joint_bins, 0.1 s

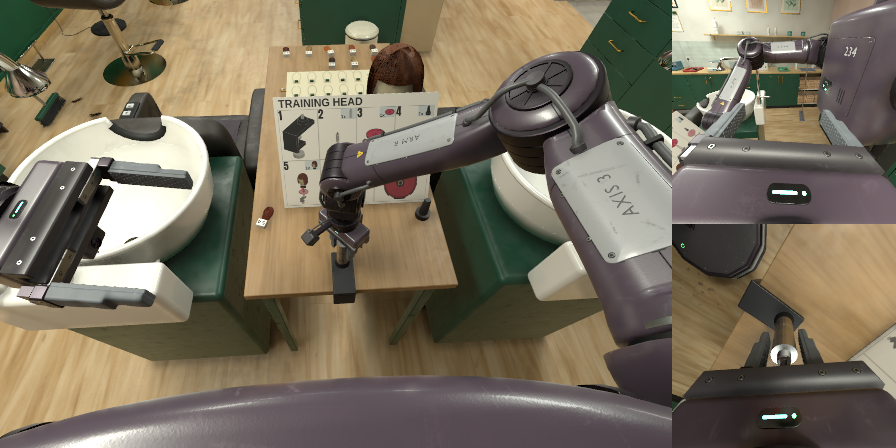R joints 91 4 -132 76 -49 10 -146, 491 -42 84, 0 -1 -100, 75 66 0, 38. L joints -18 54 40 137 -65 60 -125, 288 151 506, -11 -99 -7, -99 12 -7, 110. Torso joints 858. Base. Head -3 57. Camera 125 -2 756, 54 -3 -84, -6 -100 0

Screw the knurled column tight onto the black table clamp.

128 128 128 128 128 128 128 54 128 128 128 128 128 128 128 255 128 128 128 128 128 128
